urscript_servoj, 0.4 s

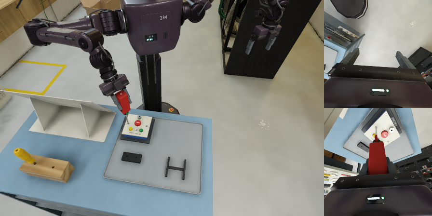R joints 123 81 -110 133 -70 -1 117, 445 -246 213, 45 22 -87, -44 90 -1, 42. L joints 6 134 -8 108 -74 41 109, 365 465 292, 0 0 -100, 0 100 0, 110. Torso joints 775. Base. Camera 992 -242 822, -60 19 -78, 30 95 -1
servoj([2.1529, 1.4193, -1.9176, 2.3269, -1.2134, -0.0140, 2.0377]) # right
rq_move(158) # right
servoj([0.1134, 2.3387, -0.1330, 1.8920, -1.2998, 0.7231, 1.8956]) # left
rq_move(0) # left
set_torso([0.775])
set_base([0.000, 0.000, 0.0000])

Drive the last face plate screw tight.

servoj([2.1405, 1.4223, -1.9281, 2.3313, -1.2018, -0.0386, 2.0492]) # right
rq_move(181) # right
servoj([0.1091, 2.3399, -0.1295, 1.8899, -1.2997, 0.7245, 1.8964]) # left
